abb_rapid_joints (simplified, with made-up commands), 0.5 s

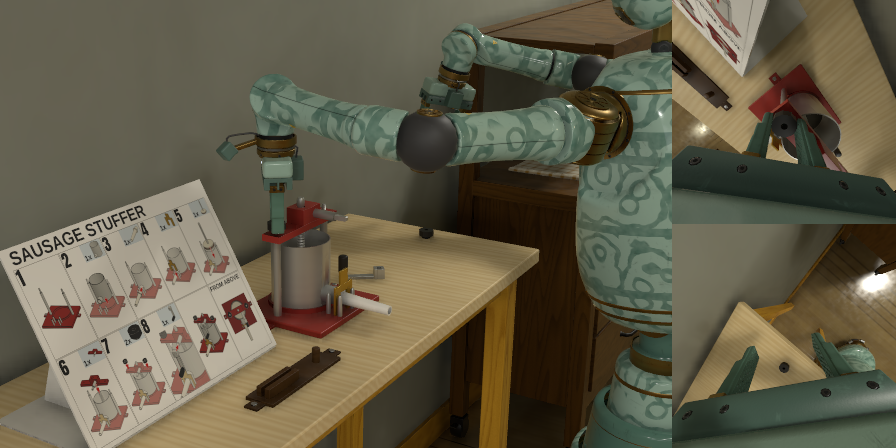R joints 92 11 -70 63 -144 109 38, 630 -51 196, 23 13 -96, -39 -90 -21, 71. L joints 117 82 -105 78 -127 116 9, 417 598 181, 0 0 -100, 79 -61 0, 30. Torso joints 329. Base. Camera -857 1685 727, 69 -66 -31, -69 -72 0
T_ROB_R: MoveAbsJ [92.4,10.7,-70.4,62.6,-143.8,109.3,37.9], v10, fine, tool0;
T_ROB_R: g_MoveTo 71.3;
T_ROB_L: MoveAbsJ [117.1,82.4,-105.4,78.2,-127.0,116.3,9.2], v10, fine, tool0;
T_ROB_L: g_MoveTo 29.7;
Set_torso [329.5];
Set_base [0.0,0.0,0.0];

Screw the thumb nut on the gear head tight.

T_ROB_R: MoveAbsJ [92.3,10.6,-70.1,62.4,-144.2,109.5,37.6], v10, fine, tool0;
T_ROB_L: MoveAbsJ [123.9,82.0,-113.5,78.4,-125.5,114.5,-56.7], v80, fine, tool0;
T_ROB_L: g_MoveTo 0.0;
Set_base [0.1,-0.1,0.0];
